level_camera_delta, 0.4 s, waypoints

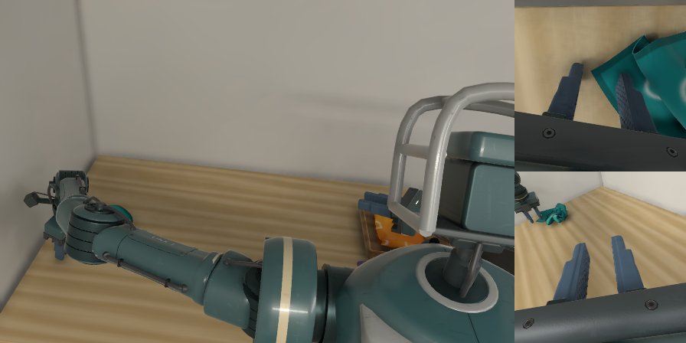R 293 638 845, -82 20 53, 54 0 84, 24. L -388 860 869, -20 98 6, 31 0 95, 35. Base. Camera 1675, 5 57 82, 100 -8 0

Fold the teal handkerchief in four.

R500500500 L500501499500500500489
